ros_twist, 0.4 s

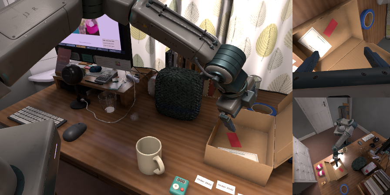R 708 105 176, 54 15 -82, 76 34 56, 110. Camera 308 -265 524, 22 83 -52, 96 -29 -4

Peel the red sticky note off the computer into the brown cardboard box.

twist: {linear: {x: -0.013, y: -0.002, z: 0.029}, angular: {x: 0.03, y: -0.10, z: 0.00}}
gripper: {position: 0.110}
